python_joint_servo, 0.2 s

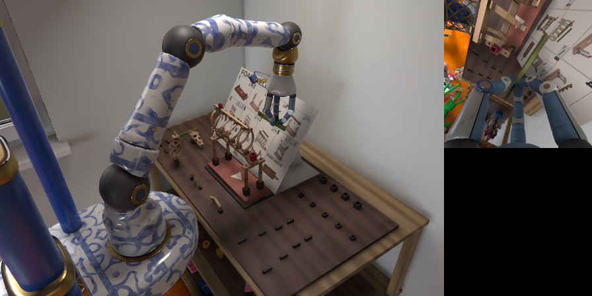R joints -13 36 -18 70 9 84 3, 565 16 273, -16 -3 -99, 98 -12 -15, 3, tips 0 -13 147, 7 4 146, -6 4 146. Torso joints 508. Base. Camera -122 -633 833, 48 66 -57, 78 -62 -6
arm.servo_j([-0.233, 0.633, -0.319, 1.227, 0.153, 1.467, 0.050])
arm.gripper.move(0.003)
arm.move_thumb(0.000, -0.013, 0.147)
arm.move_index(0.007, 0.004, 0.146)
arm.move_middle(-0.006, 0.004, 0.146)
torso.move(0.508)
base.move(0.000, 0.000, 0.000)

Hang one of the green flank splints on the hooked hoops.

arm.servo_j([-0.315, 0.632, -0.296, 1.232, 0.161, 1.499, 0.151])
arm.gripper.move(0.000)
arm.move_thumb(0.000, -0.005, 0.143)
arm.move_index(0.004, -0.002, 0.144)
arm.move_middle(-0.002, -0.003, 0.143)
